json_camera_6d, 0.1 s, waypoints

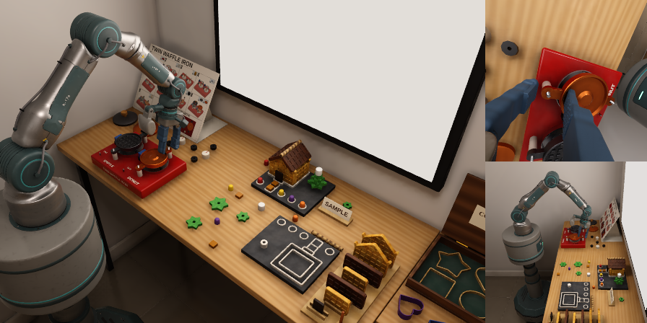R -298 -45 1700, -20 88 43, -64 21 -74, 48. Base. Camera 1139, 0 -77 -63
{"arm": {"position": [-0.298, -0.045, 1.700], "rotation": [0.743, 0.421, -0.520, -0.638, 0.214, -0.740], "gripper": 0.048}, "base": [0.000, 0.000, 0.000]}

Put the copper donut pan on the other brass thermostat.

{"arm": {"position": [-0.298, -0.057, 1.690], "rotation": [0.743, 0.420, -0.520, -0.638, 0.213, -0.740], "gripper": 0.048}, "base": [0.000, 0.000, 0.000]}
